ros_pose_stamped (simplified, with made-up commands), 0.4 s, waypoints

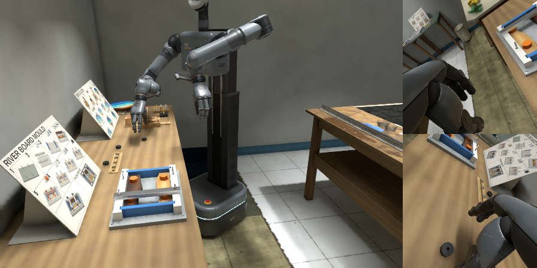R 550 45 85, 0 0 -100, 80 60 0, 96, tips 17 -13 122, 29 106 124, 6 107 125, -13 41 67. L 461 419 215, 1 0 -100, -36 -93 0, 39, tips 17 -19 124, 26 -75 125, 6 -74 125, -13 -40 66. Base. Camera 1268 1334 590, -62 -70 -36, -74 67 -2
right_pose: {position: {x: 0.5497, y: 0.0453, z: 0.0852}, orientation: {x: 0.448, y: 0.894, z: 0.002, w: 0.000}}
right_gripper: {position: 0.0960}
right_thumb: {thumb_x: 0.0167, thumb_y: -0.0128, thumb_z: 0.1218}
right_index: {index_x: 0.0290, index_y: 0.1056, index_z: 0.1236}
right_middle: {middle_x: 0.0056, middle_y: 0.1071, middle_z: 0.1245}
right_ring: {ring_x: -0.0131, ring_y: 0.0405, ring_z: 0.0665}
left_pose: {position: {x: 0.4612, y: 0.4186, z: 0.2154}, orientation: {x: 0.983, y: -0.183, z: 0.003, w: 0.001}}
left_gripper: {position: 0.0394}
left_thumb: {thumb_x: 0.0166, thumb_y: -0.0188, thumb_z: 0.1236}
left_index: {index_x: 0.0261, index_y: -0.0749, index_z: 0.1246}
left_middle: {middle_x: 0.0056, middle_y: -0.0744, middle_z: 0.1245}
left_ring: {ring_x: -0.0131, ring_y: -0.0402, ring_z: 0.0665}
base: {forward: 0.0000, left: 0.0000, turn_left: 0.000}

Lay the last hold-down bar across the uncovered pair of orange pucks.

right_pose: {position: {x: 0.5254, y: -0.0329, z: 0.1000}, orientation: {x: 0.448, y: 0.894, z: 0.002, w: 0.000}}
right_gripper: {position: 0.0661}
right_thumb: {thumb_x: 0.0168, thumb_y: 0.0087, thumb_z: 0.1238}
right_index: {index_x: 0.0273, index_y: 0.0899, index_z: 0.1247}
right_middle: {middle_x: 0.0056, middle_y: 0.0890, middle_z: 0.1245}
right_ring: {ring_x: -0.0132, ring_y: 0.0407, ring_z: 0.0660}
left_pose: {position: {x: 0.4610, y: 0.4189, z: 0.2154}, orientation: {x: 0.984, y: -0.181, z: 0.004, w: 0.001}}
left_gripper: {position: 0.0393}
left_thumb: {thumb_x: 0.0163, thumb_y: -0.0180, thumb_z: 0.1236}
left_index: {index_x: 0.0263, index_y: -0.0756, index_z: 0.1246}
left_middle: {middle_x: 0.0056, middle_y: -0.0746, middle_z: 0.1245}
left_ring: {ring_x: -0.0132, ring_y: -0.0402, ring_z: 0.0666}
